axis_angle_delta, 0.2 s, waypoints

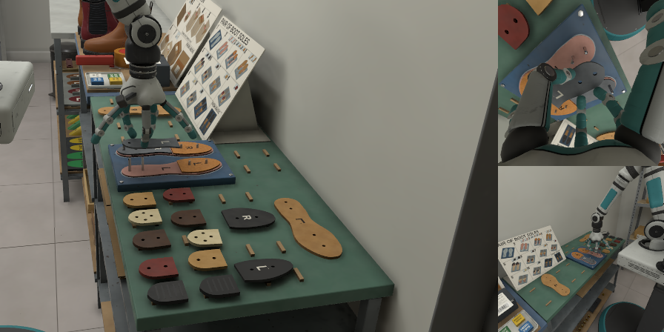R 418 74 95, 0 1 -100, -13 99 1, 44, tips 0 -28 147, 110 -36 130, 17 26 146, -18 25 147, -112 -37 129. Base. Camera 393 -1233 641, 19 89 -42, 98 -18 8

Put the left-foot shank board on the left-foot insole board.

position: 0.1 -2.5 -0.5; rotation: -0.90 -0.13 -0.41 0.6; gripper: 2.9; thumb: 0.0 0.6 -0.2; index: 0.2 -0.1 -0.2; middle: -0.2 -0.5 -0.2; ring: 0.2 -0.5 -0.2; little: 0.0 0.0 0.0
base: 0.0 0.0 0.0
